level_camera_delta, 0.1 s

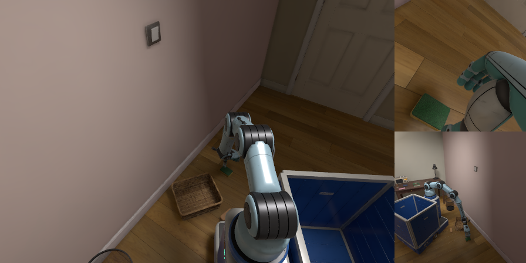R 249 1314 1031, 0 100 -1, 65 0 76, 78, tips 18 8 148, 25 103 150, 5 104 149, -15 104 145, -32 103 131. Camera 1460, 1 70 72, 100 -1 0

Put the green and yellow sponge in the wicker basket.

R499504501500500500501t500500500m500500500r500500500l499504498
